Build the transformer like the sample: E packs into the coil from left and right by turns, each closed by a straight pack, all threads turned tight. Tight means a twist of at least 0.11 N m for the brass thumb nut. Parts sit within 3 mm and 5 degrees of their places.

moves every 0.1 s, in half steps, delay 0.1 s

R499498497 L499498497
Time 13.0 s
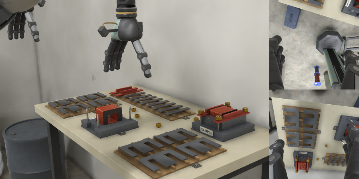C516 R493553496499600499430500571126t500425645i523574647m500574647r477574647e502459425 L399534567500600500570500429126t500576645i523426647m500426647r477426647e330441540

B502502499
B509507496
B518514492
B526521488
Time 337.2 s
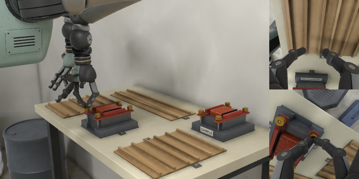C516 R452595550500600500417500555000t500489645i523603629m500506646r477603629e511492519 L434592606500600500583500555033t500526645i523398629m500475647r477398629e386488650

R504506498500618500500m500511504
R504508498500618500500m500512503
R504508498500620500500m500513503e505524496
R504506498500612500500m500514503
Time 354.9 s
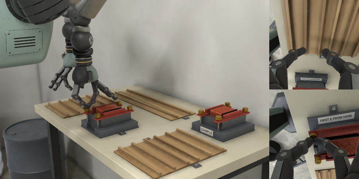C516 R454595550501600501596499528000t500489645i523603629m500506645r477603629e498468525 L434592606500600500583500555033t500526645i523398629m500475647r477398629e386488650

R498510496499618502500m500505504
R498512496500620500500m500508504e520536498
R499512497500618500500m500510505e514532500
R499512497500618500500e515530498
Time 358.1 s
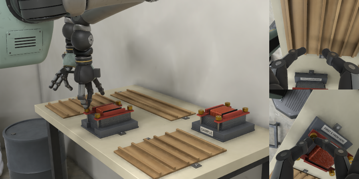C516 R453595550500600500516500599000t500489645i523603629m500506646r477603629e510491519 L434592606500600500583500555033t500526645i523398629m500475647r477398629e385488650

R497498498500400500500t500493500m500509501
R498498496500394500500t500490500m500512501
R499498497500394500500t500489500m500512501
R500500496501394498500
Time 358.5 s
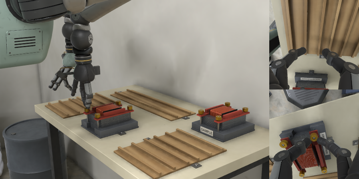C516 R453594550500600500443500582019t500481645i523603629m500517647r477603629e509486519 L434592606500600500583500555033t500526645i523398629m500475647r477398629e385488650

R500500496501394498500
R498500496500402500500t500498500
R498508496498440499500
R499518497500478500500
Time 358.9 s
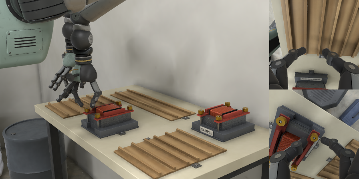C516 R453595550500600500405500530027t500476645i523603629m500522647r477603629e508484520 L434592606500600500583500555033t500526645i523398629m500475647r477398629e385488650

R499522497
R499518497
R499510497
hold
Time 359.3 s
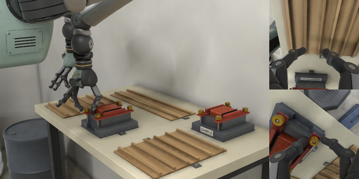C516 R453599550500600500404500528028t500476645i523603629m500522647r477603629e508487521 L434592606500600500583500555033t500526645i523398629m500475647r477398629e385488650

R499500497
hold
Rt500502500m500498500
R499498497t500506500m500494500
R498496499t500509500m500491500
Rt500505500m500494500
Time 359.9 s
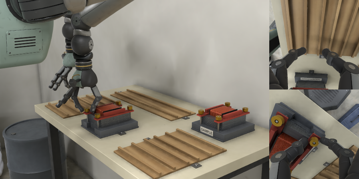C516 R453599550500600500404500529019t500481645i523603629m500517647r477603629e508487521 L434592606500600500583500555033t500526645i523398629m500475647r477398629e385488650

Rt500505500m500494500
Rt500505498m500492497r500499501
Rt500514494i500497503m500479490r500495504
Rt500521490i500494505m500469482r500494505
R499500497500504500500t500522489i500492506m500467481r500494505
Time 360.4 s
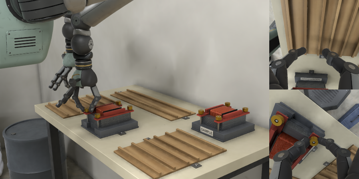C516 R453599550500600500404500529012t500483645i523600632m500514646r477599632e508487521 L434592606500600500583500555033t500526645i523398629m500475647r477398629e385488650

R499498497500520500500t500523489i500494505m500467481r500494505
R499498497500538500500i500494505r500494505
R498498499500548500500i500493505r500493505
R498498499500548500500i500495504r500493504
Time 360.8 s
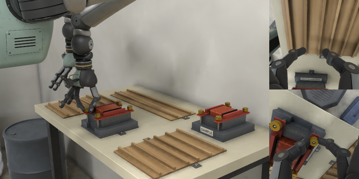C516 R453599550500600500414500551012t500484645i523592638m500513646r477592638e509489521 L434592606500600500583500555033t500526645i523398629m500475647r477398629e385488650

R498498499500548500500
R498498499500548500500i500497502r500495503
R498498499501548498500i500498501r500493504e503504499
R498498499501548498500
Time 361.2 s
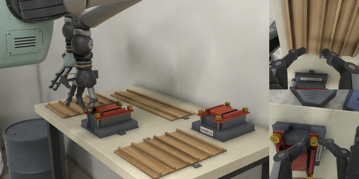C516 R453599550500600500437500578012t500484645i523588641m500513646r477585642e509491520 L434592606500600500583500555033t500526645i523398629m500475647r477398629e385488650

R498498499500550500500i500499501
R498498499502550501500i500497502r500497501
R499498497502548501500
R498498499500548500500i500500499r500498501
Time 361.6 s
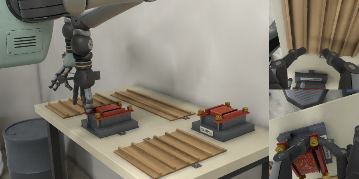C516 R453599550500600500469500595012t500484645i523585642m500513646r477579644e510494519 L434592606500600500583500555033t500526645i523398629m500475647r477398629e385488650

R498498499500550500500e500504500
R498498499500550500500i500499500r500498501
R500498500500548500500i500495503
R500498500500544500500
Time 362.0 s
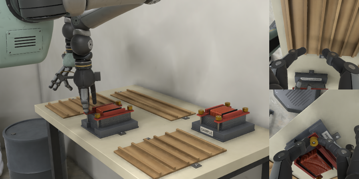C516 R453599550500600499506501600012t500484645i523584642m500513646r477578645e510495519 L434592606500600500583500555033t500526645i523398629m500475647r477398629e385488650

R498498499502528501500
hold
hold
Rt500517492m500474487
